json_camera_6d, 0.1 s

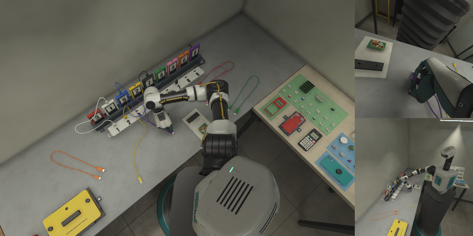R -41 37 1181, 19 31 93, 32 88 -36, 5, tips 17 33 106, 18 61 108, 7 45 65, -10 42 57, -22 42 52. Base. Camera 1143, 1 -38 -93
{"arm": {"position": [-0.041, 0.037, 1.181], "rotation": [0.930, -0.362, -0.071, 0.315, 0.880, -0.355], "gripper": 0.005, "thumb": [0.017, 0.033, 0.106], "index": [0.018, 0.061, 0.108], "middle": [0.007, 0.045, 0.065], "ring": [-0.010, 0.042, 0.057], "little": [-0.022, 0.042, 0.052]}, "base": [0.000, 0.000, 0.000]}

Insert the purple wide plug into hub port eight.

{"arm": {"position": [-0.053, 0.047, 1.173], "rotation": [0.941, -0.331, -0.071, 0.290, 0.895, -0.339], "gripper": 0.000, "thumb": [0.018, 0.036, 0.105], "index": [0.018, 0.058, 0.107], "middle": [0.007, 0.045, 0.065], "ring": [-0.010, 0.042, 0.057], "little": [-0.022, 0.042, 0.052]}, "base": [0.000, 0.000, 0.000]}
